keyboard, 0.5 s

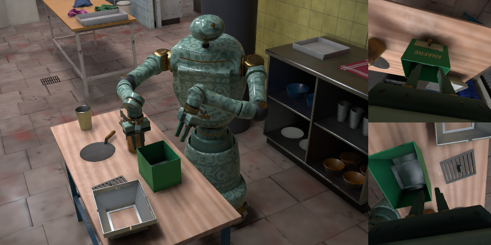R -232 930 1444, 0 100 0, -90 0 -44, 26. L -52 918 1488, -40 89 -21, 45 0 -89, 41. Base. Camera 1111, -2 49 87, 100 4 0

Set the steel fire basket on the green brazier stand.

B 28 33 -3.9
